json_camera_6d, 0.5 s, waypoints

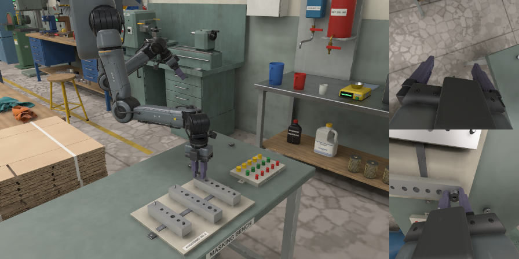R 19 170 1244, 3 92 39, -88 -16 44, 24. L -78 -313 1870, 56 69 46, 28 37 -89, 94. Base. Camera 1526, -2 -92 -39
{"right": {"position": [0.019, 0.170, 1.244], "rotation": [-0.467, 0.353, -0.811, -0.884, -0.160, 0.439], "gripper": 0.024}, "left": {"position": [-0.078, -0.313, 1.870], "rotation": [0.782, -0.623, -0.018, 0.276, 0.373, -0.886], "gripper": 0.094}, "base": [0.000, 0.000, 0.000]}

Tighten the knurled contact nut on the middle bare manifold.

{"right": {"position": [0.019, 0.169, 1.244], "rotation": [-0.997, -0.012, 0.079, 0.078, -0.392, 0.917], "gripper": 0.000}, "left": {"position": [-0.079, -0.313, 1.870], "rotation": [0.782, -0.622, -0.018, 0.276, 0.373, -0.886], "gripper": 0.094}, "base": [0.000, 0.000, 0.000]}
